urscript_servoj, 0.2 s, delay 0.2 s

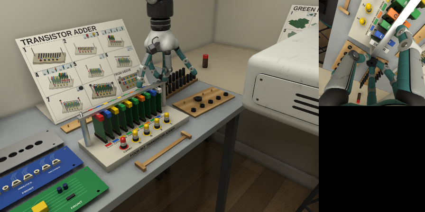R joints 0 36 111 0 32 21, 551 -4 139, 0 0 -100, 93 -37 0, 20, tips 0 -18 146, 89 -29 146, 10 15 146, -11 15 146, -100 -33 140. Torso joints 783. Base. Camera 29 490 441, 64 -58 -50, -69 -72 -4
servoj([0.0063, 0.6318, 1.9434, -0.0070, 0.5672, 0.3732])
rq_move(222)
set_thumb([0.000, -0.018, 0.146])
set_index([0.089, -0.029, 0.146])
set_middle([0.010, 0.015, 0.146])
set_ring([-0.011, 0.015, 0.146])
set_little([-0.100, -0.033, 0.140])
set_torso([0.783])
set_base([0.000, 0.000, 0.0000])

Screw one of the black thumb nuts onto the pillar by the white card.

servoj([0.0084, 0.6338, 1.9430, 0.0041, 0.5658, 1.2064])
rq_move(247)
set_thumb([0.000, 0.004, 0.132])
set_index([0.090, -0.029, 0.145])
set_middle([-0.003, -0.002, 0.134])
set_ring([0.003, -0.001, 0.134])
set_little([-0.101, -0.033, 0.140])
set_base([0.000, 0.000, 0.0001])
